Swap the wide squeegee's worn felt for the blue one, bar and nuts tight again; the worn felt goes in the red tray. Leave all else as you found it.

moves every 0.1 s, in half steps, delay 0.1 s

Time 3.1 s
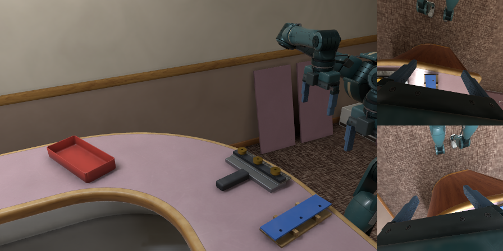C527 R599613500500600500537500407110e593569574 L603615423500600500537500407110e652577368

hold
R500494500 L500494500
R500480500e500482500 L500482500e500482500
R500468500e500466500 L500468500e500466500
R500464500e500460500 L500464500e500460500
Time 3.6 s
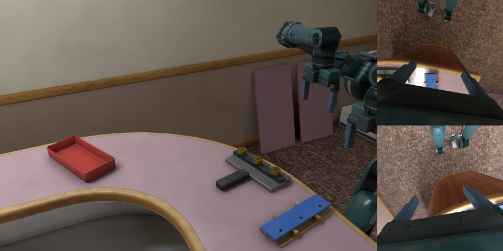C527 R599609500500600500537500407110e593565574 L603611423500600500537500407110e652573368

R500472500e500468500 L500472500e500470500
R500486500 L500486500
hold
hold
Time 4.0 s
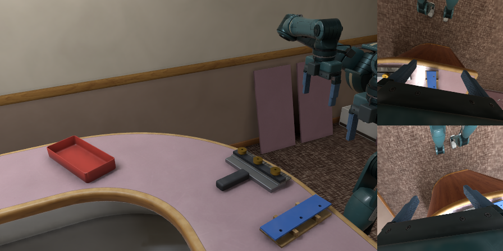C527 R599605500500600500537500407110e593561574 L603608423501600500537500407110e652569368

hold
hold
hold
B503497495
B508491486
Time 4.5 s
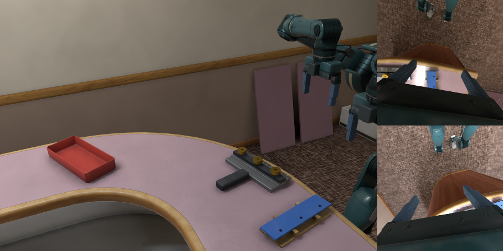C527 R598605501500600500536500407110e593561574 L602607424500600500536500407110e651569369

B514484475
B519478465
B523473457
B526469451
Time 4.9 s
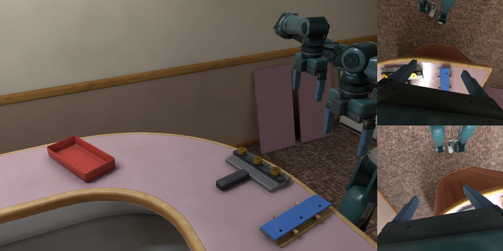C527 R588605518500600500525500403110e592561589 L583607440500600500525500403110e629569379

B528466448
B529465446
B529465446
B527467448
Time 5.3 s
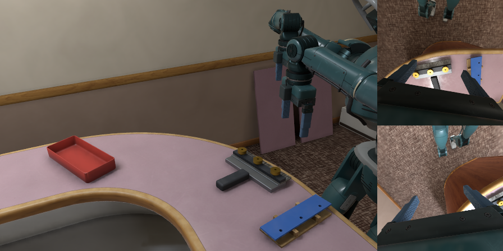C527 R577605544500600500509500400110e593561613 L559607469501600500509500400110e595569400

B525470452
B521475459
B517480468
B512486478
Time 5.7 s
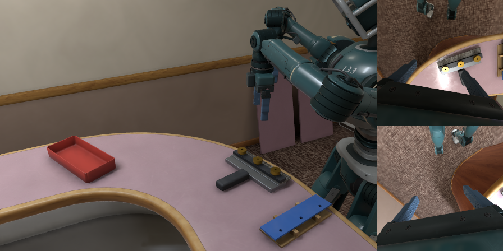C527 R573605563500600500497500400110e597561632 L546607491501600500497500400110e571569420

B507493488
hold
hold
hold
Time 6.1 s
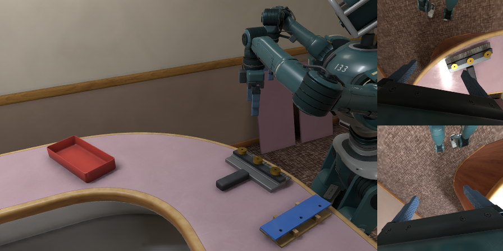C527 R573605565500600500496500400110e597561634 L545607492501600500496500400110e567569423

hold
hold
hold
hold
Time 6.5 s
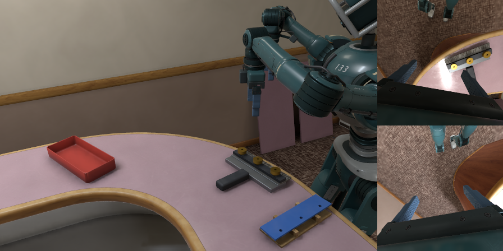C527 R573605565500600500496500400110e597561634 L545607492500600500496500400110e567569423

L499512484500508500491
L498524465500516500473
L498536444500522500500
L499544432500528500464
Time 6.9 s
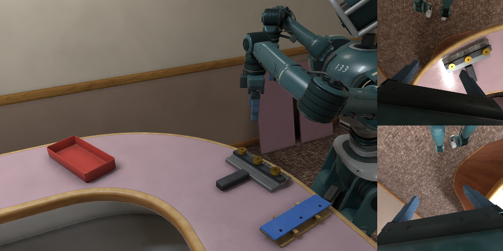C527 R573605565500600500496500400110e597561634 L545614483500600500483500402088e570573417

L499548425500532500500
L497548424500534500464
L497548426500532500500
L499546432498530501475e545526454
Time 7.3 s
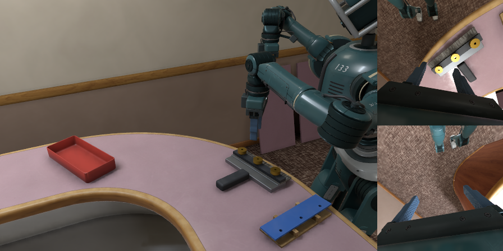C527 R573605565500600500496500400110e597561634 L544624467500600500459501409052e579582404

L499536446498524501500e536518467
L500524465500516500500e527510478
L499512484
L498504494
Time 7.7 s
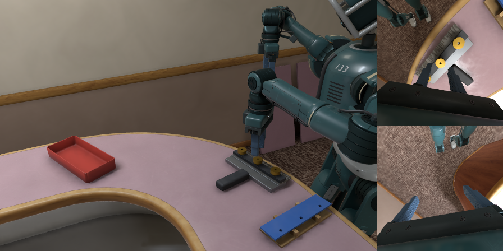C527 R573605565500600500496500400110e597562634 L544629460500600500450500413040e585584398

hold
hold
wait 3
L501506502500508500500
L502514501500516500500
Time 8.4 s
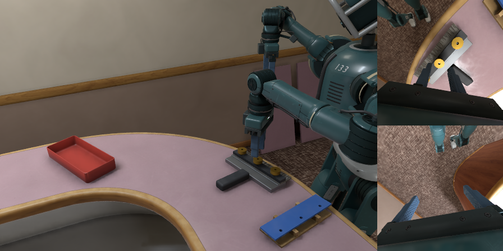C527 R573605565500600500496500400110e597561634 L544629460500600500450500414040e585585398

L502520501500518500500
L502522501501516502500
L502522501501516502500
L502520501500516500500
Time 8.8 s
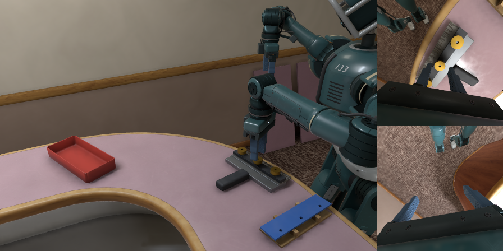C527 R573605565500600500496500400110e597561634 L544633460499600500439500421040e586587398

L500520500
L498518501
L500510500500500500500
L500504500500500500480
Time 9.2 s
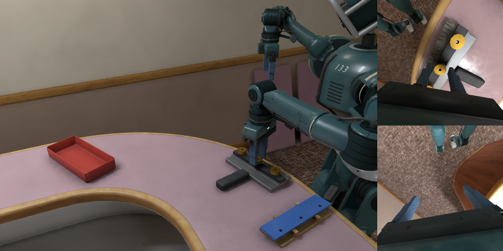C527 R573605565500600500496500400110e597561634 L544638461500600500434500425040e586588398

L500502500
hold
hold
hold
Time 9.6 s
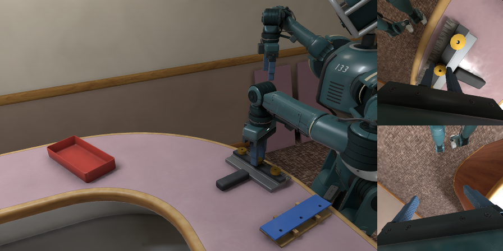C527 R573605565500600500496500400110e597561634 L544638461500600500434500425028e586588398

hold
L500504500500498500500
L500506500500494500490
L500508500500484500500
L500508500500470500500
L500508500500452500500
